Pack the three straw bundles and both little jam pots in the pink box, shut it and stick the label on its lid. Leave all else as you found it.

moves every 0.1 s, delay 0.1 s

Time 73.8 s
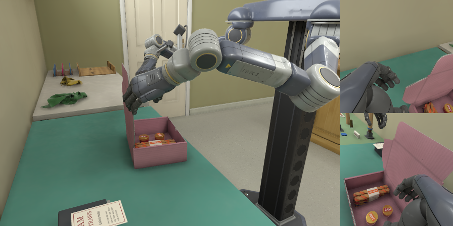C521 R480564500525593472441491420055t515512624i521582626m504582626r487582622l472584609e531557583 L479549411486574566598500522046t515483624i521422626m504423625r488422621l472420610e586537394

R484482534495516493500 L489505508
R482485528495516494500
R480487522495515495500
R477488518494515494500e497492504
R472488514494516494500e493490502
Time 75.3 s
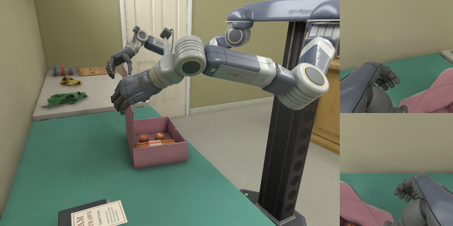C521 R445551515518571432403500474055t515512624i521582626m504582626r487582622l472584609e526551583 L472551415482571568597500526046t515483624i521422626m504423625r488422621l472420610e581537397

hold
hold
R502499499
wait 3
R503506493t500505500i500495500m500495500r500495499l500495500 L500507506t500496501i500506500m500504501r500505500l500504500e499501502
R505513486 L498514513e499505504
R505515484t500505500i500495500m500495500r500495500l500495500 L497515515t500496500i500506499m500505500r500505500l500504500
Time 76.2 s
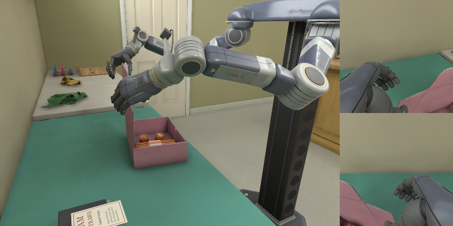C521 R446552513518571432403500474053t515513624i521581626m504581626r487581622l472583609e527551582 L472552416482571568597499526044t515482624i521424626m504424625r488424621l472421610e582537397

R505514486t500504500i500495500m500495500r500495500l500495500 L497513514t500495500i500506500m500506500r500505500l500504500
R505513487t500504500i500495500m500495500r500495500l500495500 L498512513t500495500i500505500m500506500r500505500l500504500
R504511488t500504500i500495500m500495500r500495500l500495500 L499511512t500495500i500505500m500505500r500505500l500504500
R503506492t500504500i500494500m500495500r500495500l500495500 L500507507t500495500i500506500m500506500r500505500l500505500
Rt500504500i500494500m500495500r500495500l500495500 Lt500495500i500505500m500506500r500505500l500505500
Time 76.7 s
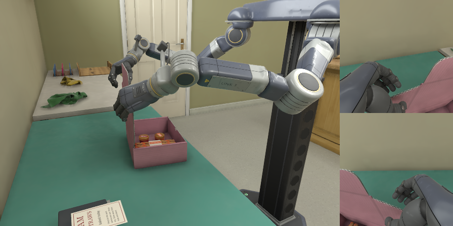C521 R447560505518571432403500474038t515520624i521572626m504572626r488573621l472574609e528556579 L469560423482571568597500526027t515475625i521433625m504433626r488432621l472428610e581542400

Rt499504500i500494500m500494500r500495500l500495500 Lt500495500i500505500m500506500r500505500l500506500
Rt499504500i500494500m500494500r500495500l500495500 Lt500495500i500506500m500506500r500505500l500506500
Rt500504500i500494500m500494500r500495500l500495500 Lt500495500i500506500m500506500r500505500l501506500
Rt500505500i500494500m500494500r500495500l501495500 Lt500495500i500506500m500506500r500505500l501506500
Rt500505500i500494500m500494500r500495500l501495500 Lt500495500i500506500m500506500r500505500l500506500
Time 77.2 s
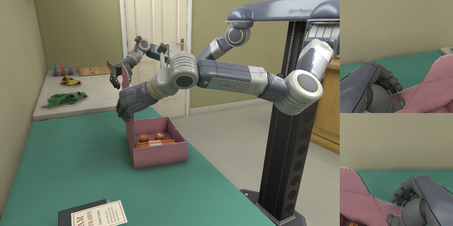C521 R448561505518571432403500474022t515526624i521562626m504563626r488565621l472566609e529557579 L469561424482571568597499526010t515467625i521442626m504442626r488440622l472437610e581542400

R502499500t500505500i500494500m500494500r500495500l500495500 Lt500494500i500506500m500505500r500505500l500506500
Rt500505500i500494500m500494500r500495500l500495500 Lt500494499m500504499r500505500l500506500
Rt500505500i500493500m500494500r500495500l500495500 Lt500496499i500503499m500502499r500508500l500508500
Rt500505500m500495499r500495500l500495500 Lt501490496i499506497m500504497
Rt500505500r500495500l500495500 Lt502483493i499508496m500505497r500502499
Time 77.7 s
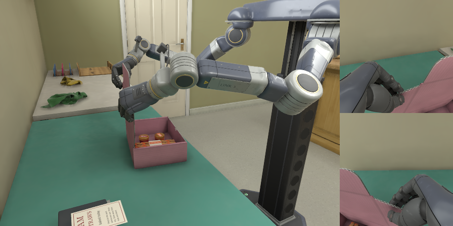C521 R448561505518571432403500474005t515533624i521554626m504554626r488557622l472558609e529557579 L469561424482571568597500526000t515463625i521448626m504448626r488448622l472447610e581542400

Rt500505500r500496500 Lt502481492i499508496r500503498
R502499500500501500500t500504498i500495498r500493500l500494500 L502499500500498500500
R505500501500508500500t501510496i499492497m500497498r500495500e506503505 L505499501500492500500r501503499
R509500501500515500500t502516494i499489496m500495498r501497499 L509499502500485500500t502483494
R512499501500517500500t501518493r501497498 L511499503500482500500
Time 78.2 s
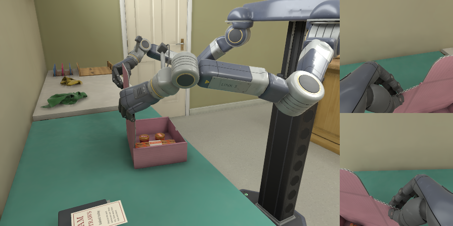C521 R448561505515571431402500480000t515536624i521550625m504551625r487549622l472550610e530557580 L470561424479571567595500531000t515462624i520449625m504449625r487449622l472451610e583543399

R512499500500517500500r501496498 L511499504501482500500e515505491
R510500498500518500500r501496498 L509500505501482500500
R510500497500518500500t502517494 L508500506501482500500
R511500496500517499500 L508500508501482500500
R512500495500517499500 L508500510501482500500i500507498r501506497
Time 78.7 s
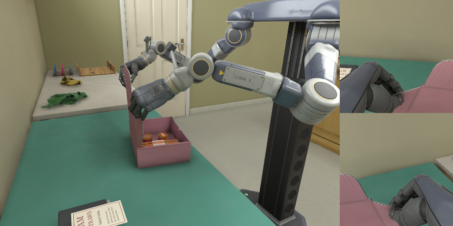C521 R452561506490571430401499513000t514537624i522549625m504551625r488552623l472549609e538565580 L474561425457571555579500561000t515462624i520449625m504448625r487447623l472451610e591547395

R512500493500518500500e502507488 L507500512501482500500
R512500491499518500500 L507500513501482500500
R513500489499517499500 L506501514501482500500i499509496r500504498e487505513
R514500487500517499500 L506501516501482500500
R514501484500517500500 L505501520500483499500
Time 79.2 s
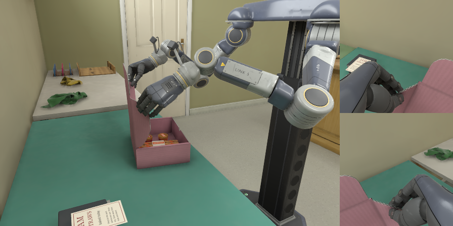C521 R457560504467571437411500546000t515537624i522550625m504551625r488551622l472549609e539570574 L477560429440571538554501584000t515461624i521447626m504448625r488450621l472451610e589552400

R513501480500516500500 L503500523500484499500t501485494i499512495r500501500
R511500476500512500500 L499500525501488500500
R507500475500507500500e484493481 L495501525501493500500i499513495m501502499
R505501482 L496501519
L499501513500501499500t497485495
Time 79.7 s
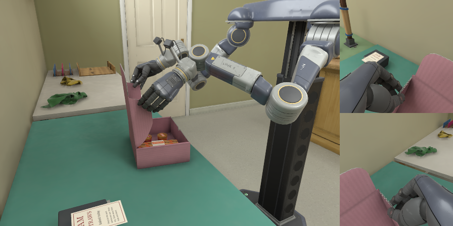C521 R461560497450570449428499569000t518537624i522554627m504548624r488547621l472549609e534569563 L477560437432570520528501596000t518461624i521443627m504449625r487452621l472451610e578552409

Rt497516494i498485494m501500500 Lt495485494
L500501509
R505501492 L502502509t494486494m500503499
R514504495t496515494m500498499 L511504511e504503498
R525508498 L522508513e510508496
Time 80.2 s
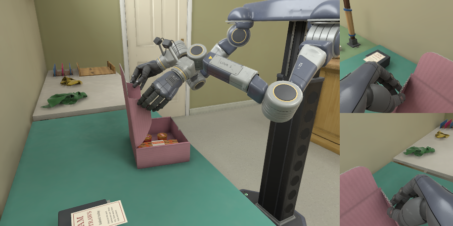C521 R462560496450570450429499570000t519537624i521555627m505550625r488547621l472549609e533569562 L477560438431571518526501596001t519461624i521442627m504448625r487452621l472451610e577552410

R531512499 L527512515e514513497
R531515500 L528516515e515516499
R530519499 L526520515e516516500
R528523498 L524523514e517516501
R526526498t498517494m500499500 L523527514t497484494i499516495m499500500e518516502
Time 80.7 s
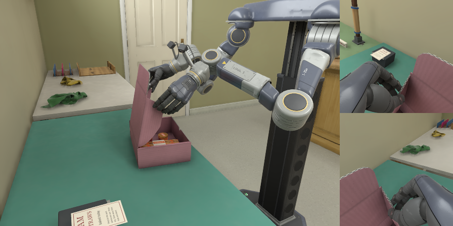C521 R475565500448569449429498570001t516536624i521555627m505549624r488547621l472549609e545577565 L491565442430569517526502597001t516462625i521443627m504449625r487452621l472451610e585558409

R525529498501496496500t498517494m500498499 L521530514t497484494m500503499e519517502
R522531498 L519532512t502482493i499515495e519516503
R520532498e547513494 L517532510e520514502
R517529498e532504505 L515531508e519512502
R514527498t501519493e509495522 L513529505e518510502
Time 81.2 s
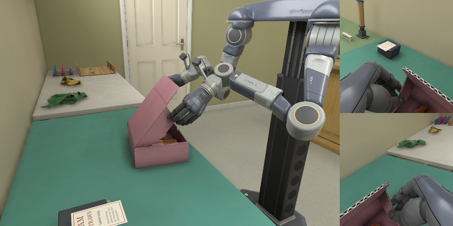C521 R487577503448569449429498570002t514534625i521554626m505547623r488547621l472549609e570586564 L502577445430569518527502596001t516464625i522444627m504453624r487452621l472451610e597567409

R512528499 L511530504e518509501
R511530500 L510531502t501480492i498513495m500500499e518509501
R508520499 L506520501
R502501498 L500501501
R498487495 L496488501
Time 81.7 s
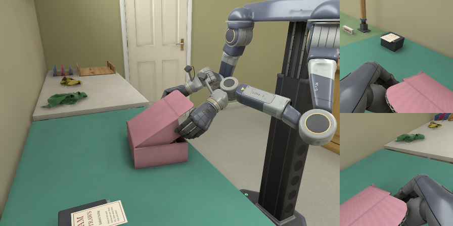C521 R491589504449569449428499569002t514533625i521553626m505547623r488547621l472549609e571582576 L507589445430569519528501596000t515464625i521446626m504453623r487452621l472451610e606572410

R495483494 L494483501
R494482494 L492483500
R493484495 L491484500e483489496
R495489495e495503483 L493489501e487490496
R499496496
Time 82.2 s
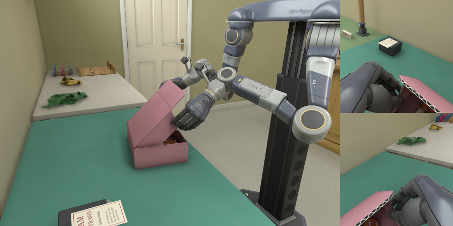C521 R487579503450570449428499569001t514534625i521554626m505547623r488547621l472549609e573586563 L503579444431570519528501596000t515463625i521444627m504452623r487452621l472451610e599568409

L500501503
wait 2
Rt501515495i500488496 Lt501485495i500511496
Rt500506499i500495499 Lt500494498i500504499m500501500
Rt500499500i499500500m500501500r500501500l500501500 Lt500501500i500499500m500499500r500499500l500499500
Rt499498500i499503500m500502500r500502500l500502500 Lt500502500i499498500m500498500r500498500l500498500
Rt500497500i499503500m500504500r500504500l500504500 Lt500503500i499498500m500496500r500496500l500496500
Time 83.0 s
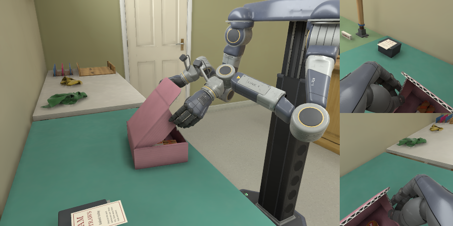C521 R487577503450570449428499569003t515534625i521555627m505548624r488547620l472549609e572586561 L503578444431570520528501596002t516464625i521442627m504451623r487451621l472451610e598567408

Rt500496500i500503499m500504500r500505500l500505500 Lt500504500i499497499m500496500r500495500l500495500
Rt500495499i500509499m500509500r500512501l500512500 Lt500510500i500489499m500488501r500487501l500483500
Rt500499500i501509499m500511501r499511501l500509500 Lt499517500i500484498m500477502r500478501l499477500
Rt500501500i501504498m500513502r499508501l500506500 Lt499515500i501480497m500479501l500482500
Ri500498499r499504500l500504500 Li501491498m500483500l501489500
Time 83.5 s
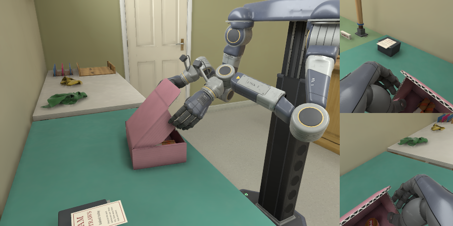C521 R487578502452571448427500568018t514529625i521566626m505558624r488559621l472561609e572586561 L503578444432571520529500596027t516475625i520430626m504436625r487436622l472433610e598567408

Ri500495500m499501501r500502500 Li501499500m500494500r500493500l501493499
Ri500495500m499497500 Li500503501m500499500r500496500
Ri500496500m500497500
Ri500497500
R502499500i500497500 L501498500
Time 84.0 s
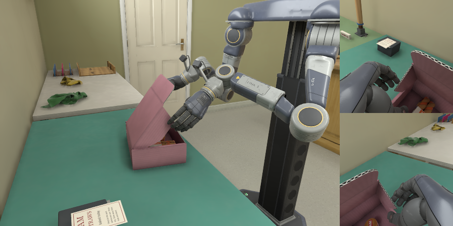C521 R487578502452571448427500568018t514531625i521563626m504563625r488563621l472564609e572586561 L502578444432571520529500596047t515484625i521422625m504422625r487423622l472420609e598567408

R507493504i500498499 L507492499
R512485509i500498499 L515485497
R513482518i500500499 L520482490
R511482526i500502500e513501502 L521483482e517498488
R506486530e508498511 L519486476e521497486
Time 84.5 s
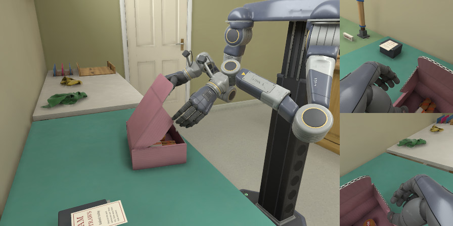C521 R491573506452571448426500568016t514531625i521560625m504563626r488563621l472564609e575587560 L508573442432571520529500596047t515484625i521422625m504422625r487423622l472420609e601567407

R502491530e504496519 L515490475e523498488
R501495519e502496514 L509495484
R501498507
L501499500
hold
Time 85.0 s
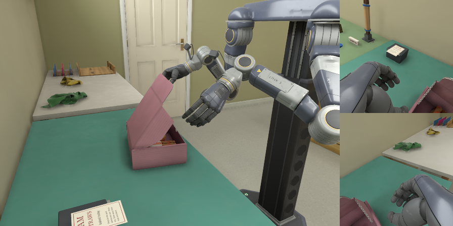C521 R492568518452571448426500568017t514531625i521562625m504563626r488563621l472564609e578585567 L514568433432571520529500596047t515484625i521422625m504422625r487423622l472420609e610566402

hold
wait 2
R501500501
hold
R501500501
hold
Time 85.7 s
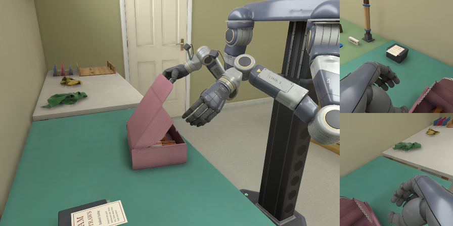C521 R492568518452571448427500568017t514531625i521562625m504563626r488563621l472564609e578585567 L514568433432571520529500596047t515484625i521422625m504422625r487423622l472420609e610566402

hold
R488504497500495500500 L503486506496504497500
R474510492501489500500e485498506 L504472512491509495500
R468512490501485500500e475492520 L503466516488510495500
R466511491501483500500 L502466518486510496500
